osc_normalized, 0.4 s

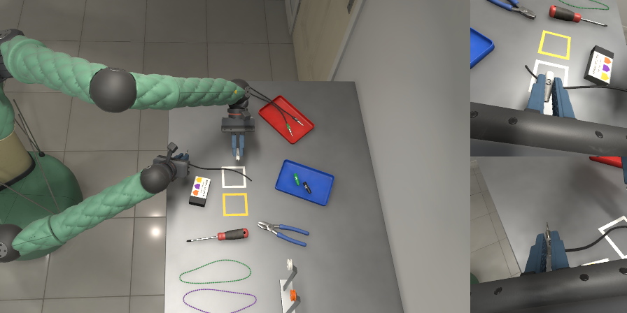R 627 537 73, -33 72 -61, 80 55 22, 9. L 727 695 84, 65 -45 -61, -58 -82 -1, 12. Camera 1290 106 1505, -34 35 -87, 62 78 7

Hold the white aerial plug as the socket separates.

[-0.027, 0.051, -0.079, -0.122, 0.151, 0.005, 1.00, 0.499, 0.377, -0.007, -0.024, -0.041, 0.332, 1.00]
